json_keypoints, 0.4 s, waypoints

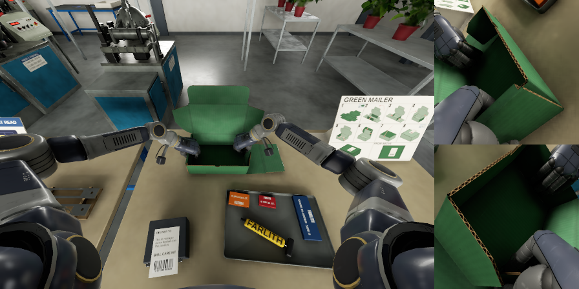R 546 -125 798, 21 -14 -97, 0 99 -14, 0, tips 15 36 125, 20 48 125, 4 48 123, -12 50 120, -27 48 108. L 515 123 798, 20 4 -98, -4 100 3, 4, tips 16 -34 123, 23 -52 124, 4 -53 124, -13 -54 121, -27 -54 109. Base. Head 0 50. Camera 107 0 1378, 64 0 -77, 0 -100 0
{"right": {"points": [520.3, -108.4, 914.4, 545.6, -135.2, 799.8, 545.6, -115.4, 796.9], "thumb": [15.4, 36.2, 124.8], "index": [20.4, 48.1, 124.9], "middle": [4.1, 48.0, 122.8], "ring": [-11.7, 49.6, 119.7], "little": [-26.7, 47.7, 108.5]}, "left": {"points": [490.4, 118.5, 915.6, 514.2, 135.0, 798.6, 515.0, 111.2, 797.8], "thumb": [15.9, -33.6, 123.2], "index": [23.1, -51.5, 123.9], "middle": [3.6, -53.2, 124.5], "ring": [-12.6, -54.1, 120.8], "little": [-27.4, -53.5, 109.3]}, "base": [0.0, 0.0, 0.000], "head": [0.001, 0.872]}

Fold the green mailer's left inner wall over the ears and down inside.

{"right": {"points": [521.0, -110.6, 899.8, 545.1, -139.4, 785.4, 545.0, -119.3, 782.1], "thumb": [19.1, 70.6, 108.7], "index": [18.9, 30.2, 116.6], "middle": [4.4, 44.6, 121.0], "ring": [-12.0, 50.2, 120.0], "little": [-26.0, 47.6, 108.6]}, "left": {"points": [470.2, 130.0, 906.2, 514.6, 135.6, 794.4, 514.9, 115.6, 795.3], "thumb": [18.5, -60.2, 111.8], "index": [19.6, -39.3, 118.1], "middle": [4.2, -46.4, 121.1], "ring": [-12.2, -50.1, 119.5], "little": [-25.8, -50.1, 108.5]}, "base": [0.0, 0.2, 0.000], "head": [0.002, 0.871]}
